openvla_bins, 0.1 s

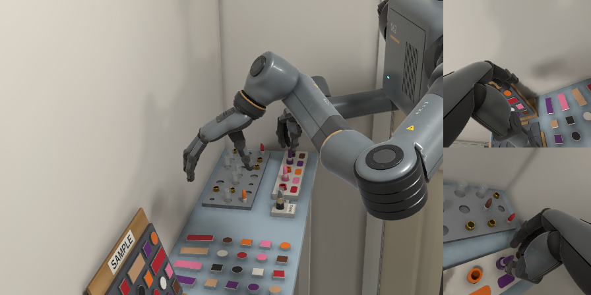R 200 -8 1791, 5 91 42, -45 -35 82, 23, tips 17 27 124, 25 66 125, 6 67 125, -13 41 63. L -3 39 1222, 4 91 42, 100 -6 3, 96, tips 17 13 122, 29 -106 123, 6 -107 125, -18 -107 121. Base. Camera 821, -4 -91 -42

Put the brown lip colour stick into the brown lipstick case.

119 124 130 128 128 128 61 128 129 128 128 128 128 128 127 128 128 128 128 128 128 128 128 128 128 255 128 128 128 128 128 128 128 128 128 128 128 128 128 128 128
